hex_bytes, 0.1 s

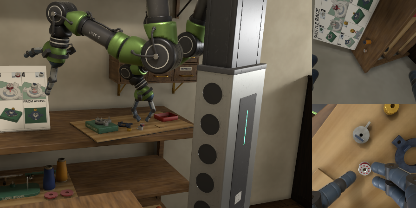R -38 463 1659, 0 100 0, -99 0 13, 22, tips 0 -20 146, 12 19 146, -12 19 146. L -388 202 1237, -61 64 46, 51 77 -39, 126, tips 0 75 145, 12 -74 147, -12 -74 147. Base. Camera 512, 1 23 97, 100 -5 0

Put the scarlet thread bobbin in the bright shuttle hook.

7FD807848800800800D3B800800800800800800800800800800800800800800800000800800800800800800800800800800800800
